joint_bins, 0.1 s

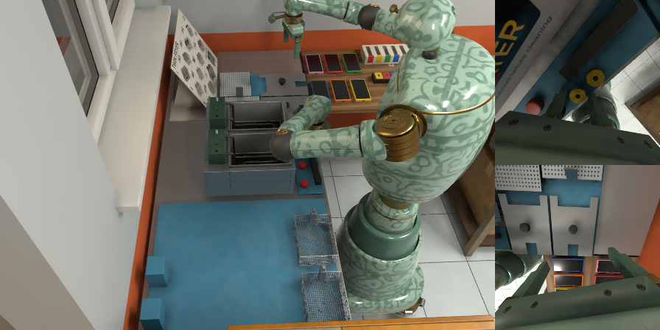R joints 78 38 -60 63 112 -124 19, 587 -340 192, 0 0 -100, 70 -71 0, 110. L joints 73 13 -103 103 92 -94 93, 342 4 25, 0 1 -100, -51 -86 -1, 40. Torso joints 368. Base. Camera 20 1121 1226, 31 -59 -75, -89 -46 -1

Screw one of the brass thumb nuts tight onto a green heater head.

128 128 128 128 128 128 128 255 128 128 128 128 128 128 128 92 128 128 128 128
